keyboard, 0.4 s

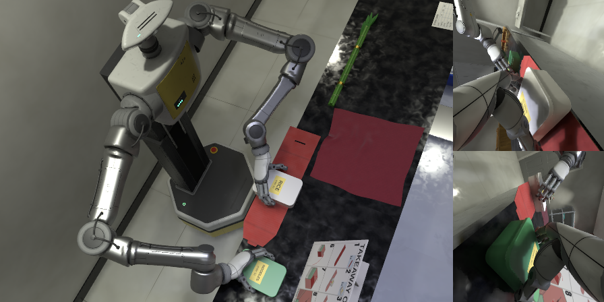R -124 1421 249, 57 76 -29, 48 -3 87, 104, tips 9 -12 131, 25 114 132, 7 108 135, -11 111 131. L -47 1417 561, 58 77 -26, 42 -1 91, 104, tips 7 23 126, 25 -128 125, 6 -126 127, -11 -126 123. Base. Camera 1451, -15 88 45, 99 17 0

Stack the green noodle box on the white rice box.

R> x12 thumb 0 2 0 index 0 -2 1 middle 0 -3 0 L> d3 r41 w7 l1 index 0 2 1
